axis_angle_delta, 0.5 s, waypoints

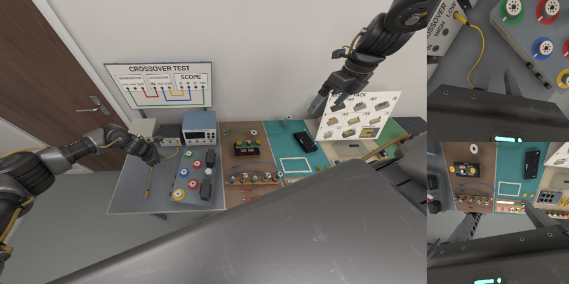R 348 -529 1284, 0 0 -100, 0 -100 0, 110. L 540 103 944, 3 -34 -94, -100 -9 0, 29. Base. Camera 118 -25 1620, 54 -20 -82, -34 -94 0

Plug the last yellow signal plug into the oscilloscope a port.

right position: 0.0 0.0 0.0
left position: -4.5 5.3 -0.2; rotation: -0.09 0.03 -1.00 42.6
base: 0.0 0.0 0.0
